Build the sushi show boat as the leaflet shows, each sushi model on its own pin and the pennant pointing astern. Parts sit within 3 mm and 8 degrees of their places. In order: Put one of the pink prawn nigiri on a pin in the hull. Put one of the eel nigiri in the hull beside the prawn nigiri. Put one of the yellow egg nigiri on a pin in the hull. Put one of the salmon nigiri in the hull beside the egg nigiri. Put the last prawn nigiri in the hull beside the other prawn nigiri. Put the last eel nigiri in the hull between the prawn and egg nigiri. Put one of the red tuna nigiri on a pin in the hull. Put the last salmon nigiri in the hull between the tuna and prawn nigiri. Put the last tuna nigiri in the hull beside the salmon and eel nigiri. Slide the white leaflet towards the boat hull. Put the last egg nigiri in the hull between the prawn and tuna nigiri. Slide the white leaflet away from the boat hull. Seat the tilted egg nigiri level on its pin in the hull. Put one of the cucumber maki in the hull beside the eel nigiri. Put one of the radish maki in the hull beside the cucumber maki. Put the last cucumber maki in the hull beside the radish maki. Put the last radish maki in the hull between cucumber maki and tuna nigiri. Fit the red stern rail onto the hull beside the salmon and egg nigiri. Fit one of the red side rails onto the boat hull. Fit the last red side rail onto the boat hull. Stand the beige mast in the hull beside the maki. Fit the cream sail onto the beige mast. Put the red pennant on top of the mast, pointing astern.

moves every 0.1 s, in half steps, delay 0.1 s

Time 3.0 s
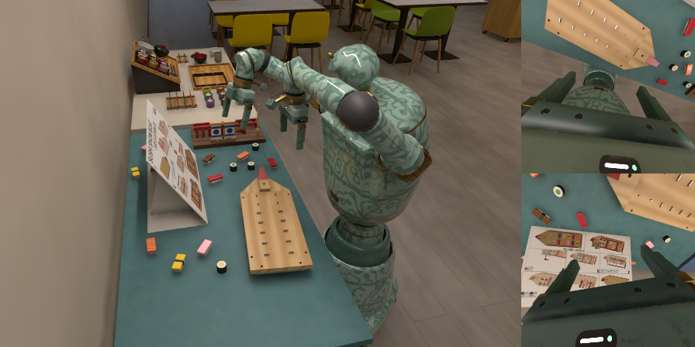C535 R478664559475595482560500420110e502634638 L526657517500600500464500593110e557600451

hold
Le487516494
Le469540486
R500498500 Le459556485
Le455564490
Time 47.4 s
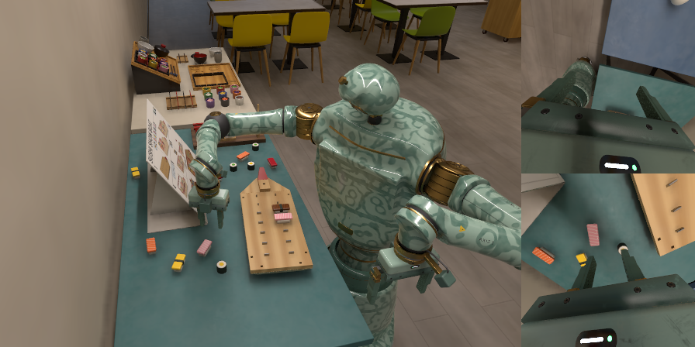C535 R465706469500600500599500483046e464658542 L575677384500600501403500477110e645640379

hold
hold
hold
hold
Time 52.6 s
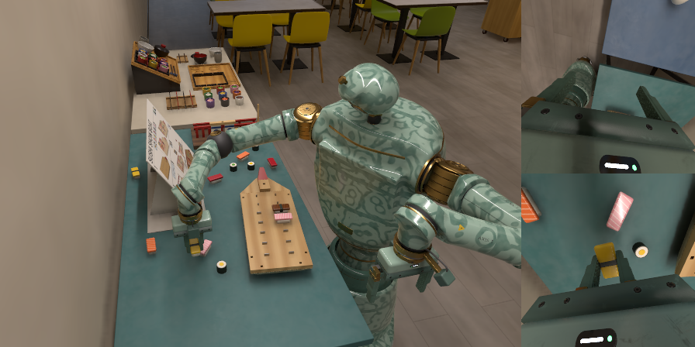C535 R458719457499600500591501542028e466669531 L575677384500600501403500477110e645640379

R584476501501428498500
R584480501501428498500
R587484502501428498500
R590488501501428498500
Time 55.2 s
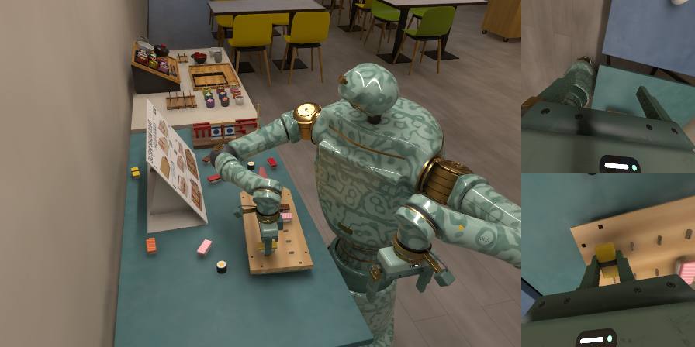C535 R508721459500600500486500599028e471677521 L575677384500600501403500477110e645640379

R500510500e506516502
R499510502
R502510501
R500510500
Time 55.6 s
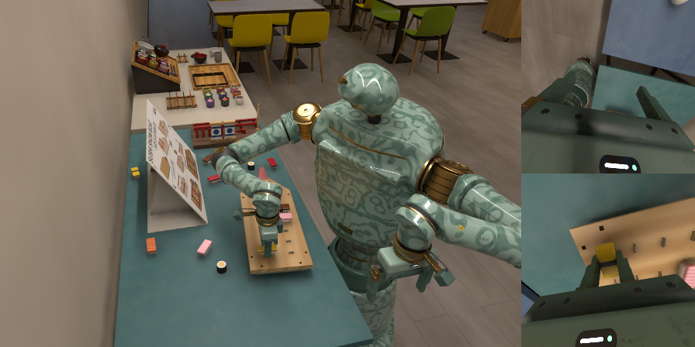C535 R508723458500600500486500599028e472680521 L575677384500600501403500477110e645640379

R500510500
R499510502
R499506502
hold
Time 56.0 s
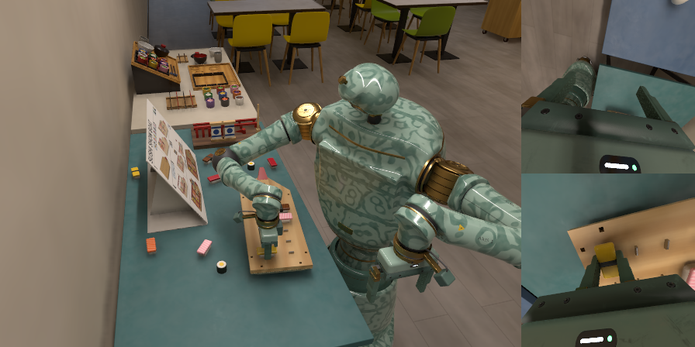C535 R508725458500600500486500599028e472682522 L575677384500600501403500477110e645640379

hold
R500502500500500500510
R500496500500500500508
R500474500
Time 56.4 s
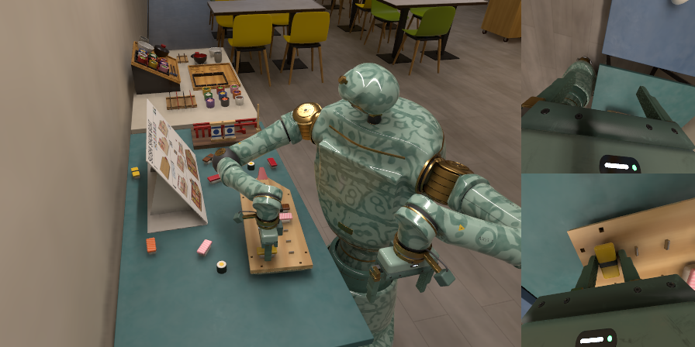C535 R508725458500600500486500599037e472681521 L575677384500600501403500477110e645640379

R494450498500502500500
R464444482500510500500
R425452466500520500500
R396466471501530498500
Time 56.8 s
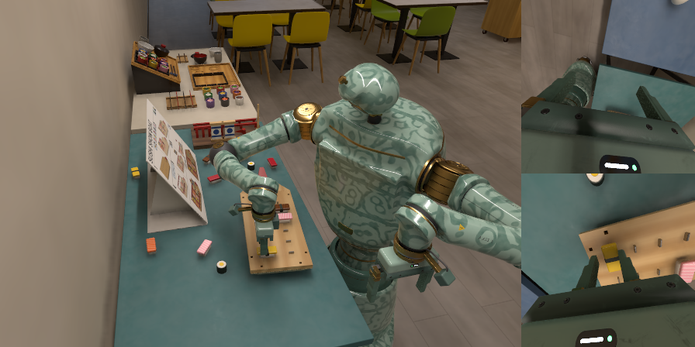C535 R500715454500600500493500600036e470673520 L575677384500600500403500477110e645640379

R382478490500538500505e490486524
R377490505499546502500
R373496510499552502506
R372502514499556502500
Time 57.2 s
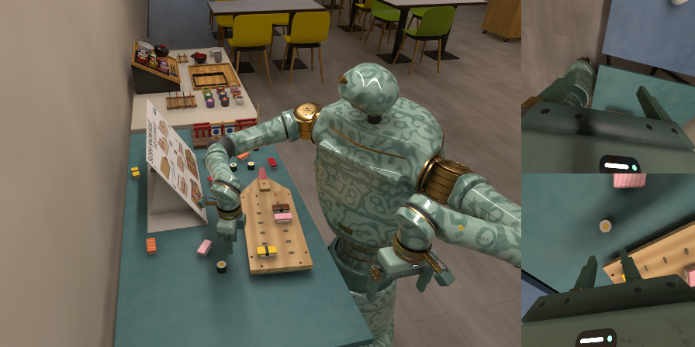C535 R478712453500600500520500598044e468671524 L575677384500600500403500477110e645640380

R374504519499558502500
R375508525499560502500
R375512530499560502500
R377516532501558503500
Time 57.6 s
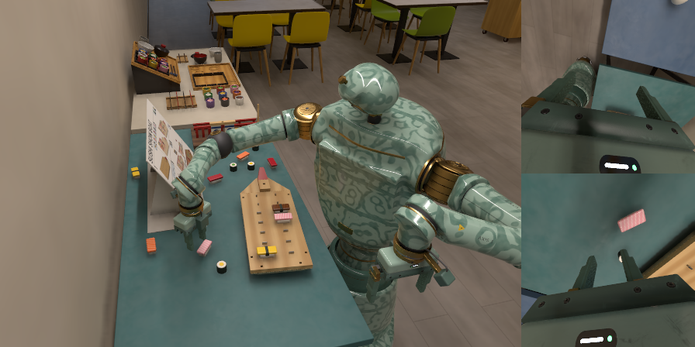C535 R452714457501600500558500581044e467669528 L575677384500600500403500477110e645640379

R378520535501556503503
R383526538499552502500
R387534546499548504500
R399546554501540504500
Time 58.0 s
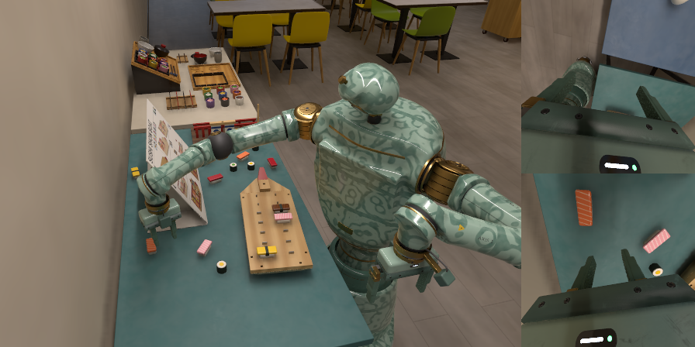C535 R424719465501600499587499549047e468668523 L575677384500600500403500477110e645640380

R414554559501532503500
R447554548501522503500
R479546533501512504500
R494528519
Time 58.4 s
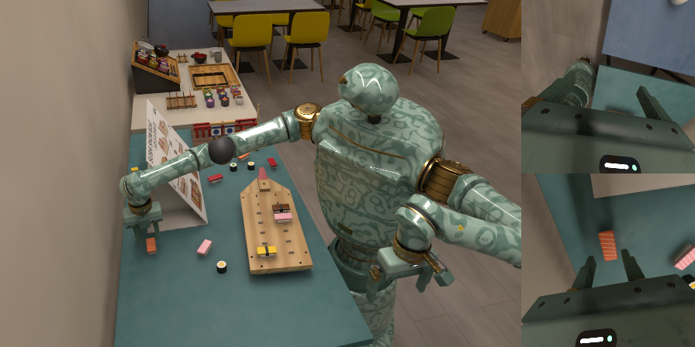C535 R412730474501600500594499534047e469669519 L575677384500600501403500477110e645640380

hold
R500500500
hold
R502504501
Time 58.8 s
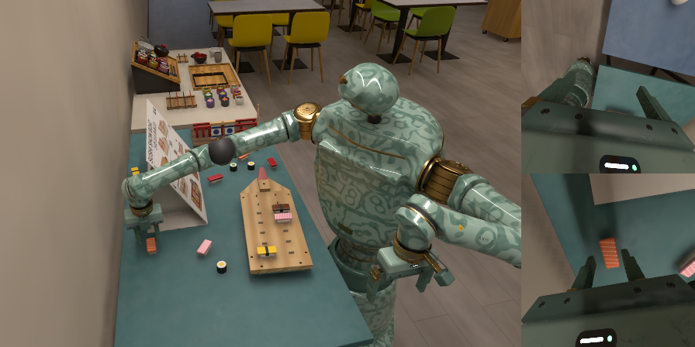C535 R412731475500600500594500533047e469670520 L575677384500600501403500477110e645640380

R504520499500502500500
R504536499
R504536499
R503526499
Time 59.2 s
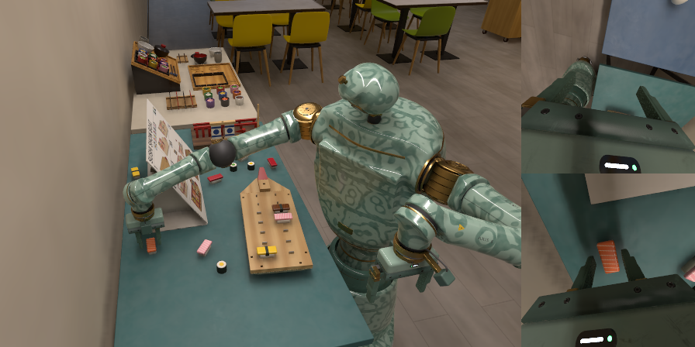C535 R412737475500600500595500533047e470672518 L575677384500600501403500477110e645640380

hold
R501504503
hold
R500500500500500500477
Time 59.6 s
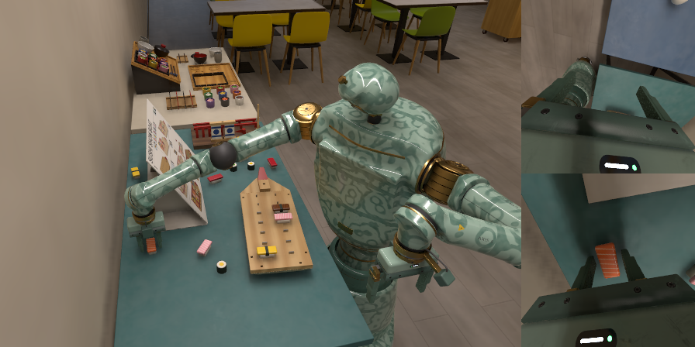C535 R412739475500600500595500533047e471673517 L575677384500600501403500477110e645640380

R500498500
hold
hold
R502498501500500500494
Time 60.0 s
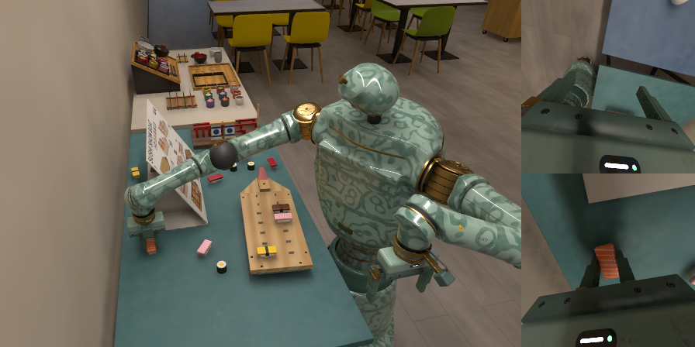C535 R412739475500600500594500533028e471673517 L575677384500600501403500477110e645640380

hold
hold
hold
R502480492500498500500
R509458480500496500500
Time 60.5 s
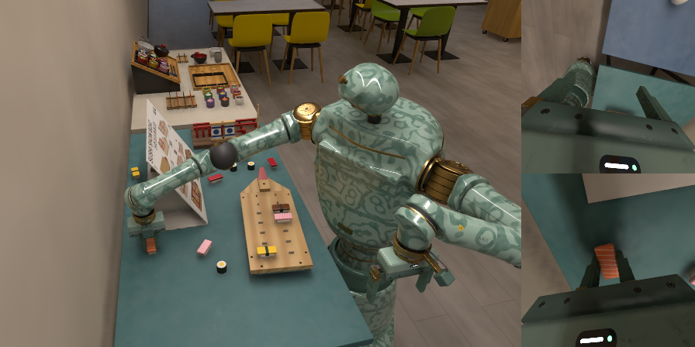C535 R412739475500600500594500533028e471673517 L575677384500600501403500477110e645640380

R532438464500488500500
R558432455500482500500
R583434457501474498500e487494548
R598442462499468497500e487494542
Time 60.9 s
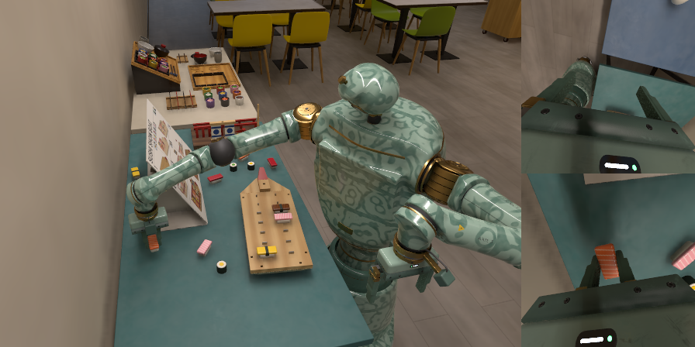C535 R419728468499600500592501540028e469671522 L575677384500600501403500477110e645640380

R607454467499464496500e491494535
R612460470501462496500
R615464474501458498500
R617468476501454498500
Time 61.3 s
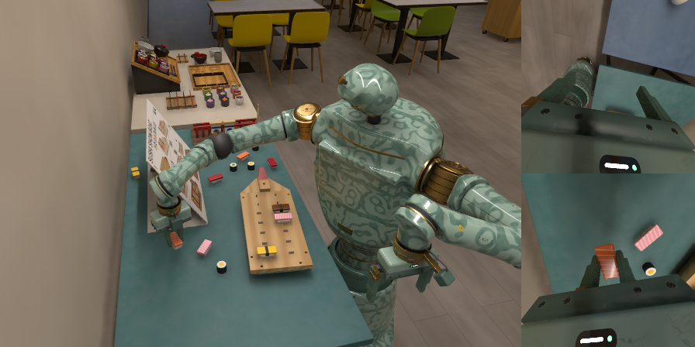C535 R440718461499600500579501561028e467670530 L575677384500600501403500477110e645640379

R618474479501454496500
R619478481501452496500
R621480482501452498500
R621484484499452497500
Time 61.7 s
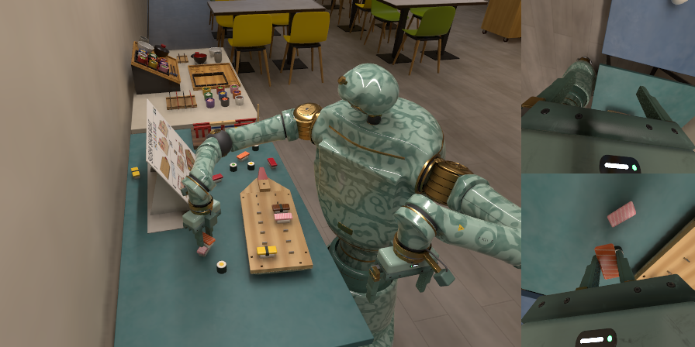C535 R464712457499600500555500584028e466669530 L575677384500600501403500477110e645640379

R621488488501454498500
R621490490501454498500
R622494492501456498500
R623500495501460498500
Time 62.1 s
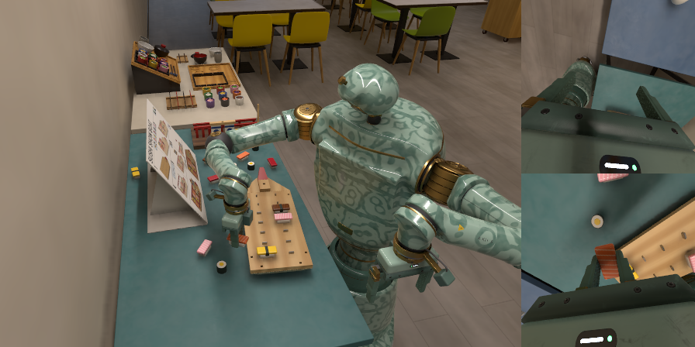C535 R489710455499600500524500597028e467668524 L575677384500600501403500477110e645640379

R623508503501464498500e520514450
R619516508501468498500
R609530520501472498500
R588542526501480498500
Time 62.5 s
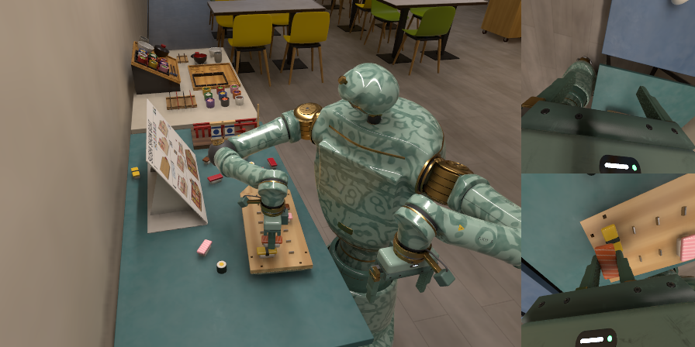C535 R514711455499600500497500600028e471670513 L575677384500600501403500477110e645640379

R555544526501486498500
R527538521
R508522513
hold
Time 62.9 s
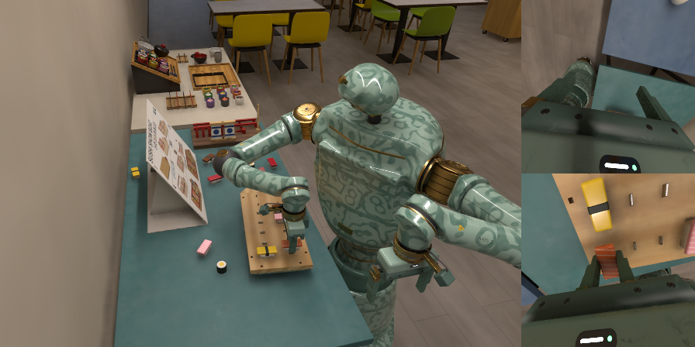C535 R527721461500600500486500599028e475677511 L575677384500600501403500477110e645640379

hold
hold
R500500500
R500502500
R500506500e503514503
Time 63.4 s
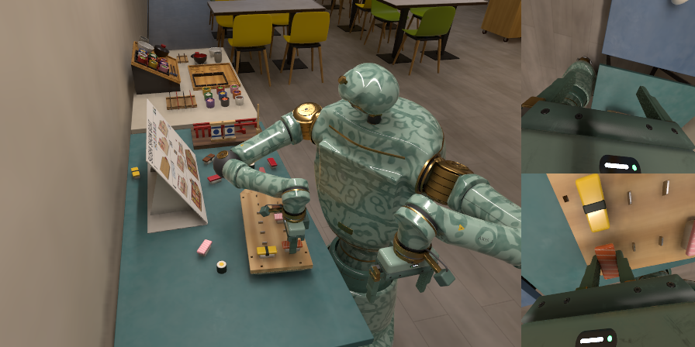C535 R527721461500600500486500599028e475677511 L575677384500600501403500477110e645640379

R500508500
R499510502
R499510502
R499510502
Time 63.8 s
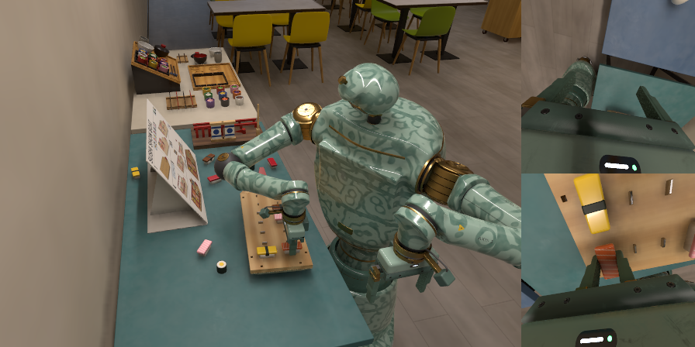C535 R527723461500600500486500599028e475680512 L575677384500600501403500477110e645640379

R500510500
R500510500
R500510500
hold
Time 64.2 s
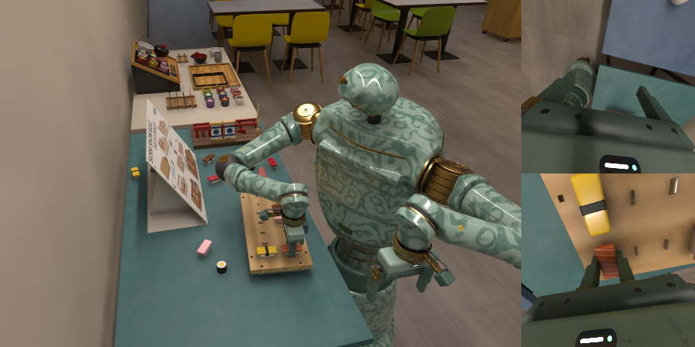C535 R527725461500600500486500599028e476682512 L575677384500600501403500477110e645640379

R500504500
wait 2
R500502500500500500510
R500496500500500500508
R500476500
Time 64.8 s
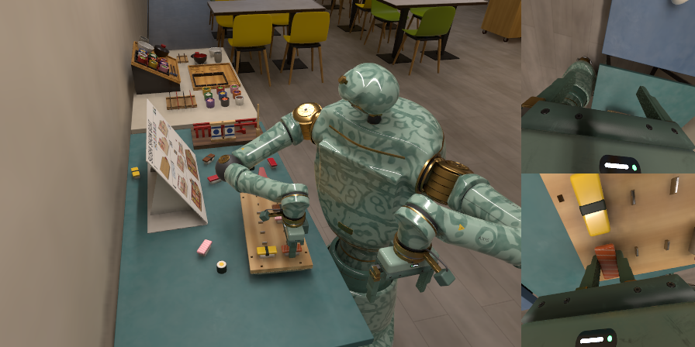C535 R527726461500600500486500599033e476682512 L575677384500600501403500477110e645640379

R495454503501498498500
R466442508501488498500
R430444516500478500500
R401460521498464499500e471488571
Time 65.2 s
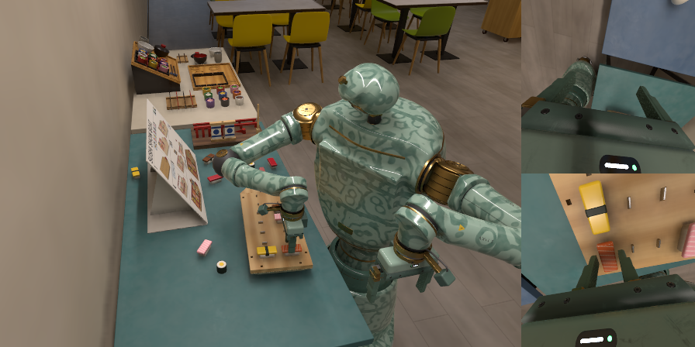C535 R522716461500600500481500598036e471673516 L575677384500600501403500477110e645640379

R388480523498454499505e480512582
R381496525500446500500e489524580
R378504526500440500507e498526573
R383512526500438500500e503532562
